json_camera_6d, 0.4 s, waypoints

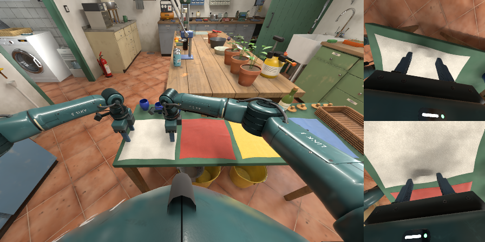R -46 64 601, 0 71 71, -2 -71 71, 60. L -255 63 596, 0 71 70, -1 -70 71, 60. Base. Head 0 45. Camera 1297, 0 -71 -71
{"right": {"position": [-0.046, 0.064, 0.601], "rotation": [-1.000, 0.019, -0.014, -0.024, -0.707, 0.707], "gripper": 0.060}, "left": {"position": [-0.255, 0.063, 0.596], "rotation": [-1.000, 0.014, -0.007, -0.015, -0.704, 0.710], "gripper": 0.060}, "base": [0.000, 0.000, 0.000], "head": [0.000, 0.785]}

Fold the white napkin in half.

{"right": {"position": [-0.046, 0.074, 0.611], "rotation": [-1.000, 0.021, -0.017, -0.026, -0.708, 0.706], "gripper": 0.060}, "left": {"position": [-0.255, 0.074, 0.606], "rotation": [-1.000, 0.016, -0.008, -0.017, -0.705, 0.709], "gripper": 0.060}, "base": [0.000, 0.000, 0.000], "head": [0.002, 0.783]}
